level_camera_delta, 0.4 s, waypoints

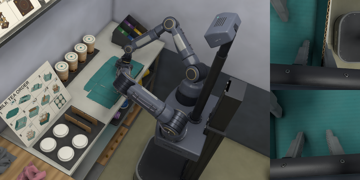R 32 1546 1368, -23 88 -42, -88 -1 47, 43. L 78 1543 1276, 13 97 22, 87 0 -50, 23. Base. Camera 1564, 7 77 63, 100 -9 0

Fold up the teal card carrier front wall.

R500503500500500499501 L499501500500500500477 B500500500
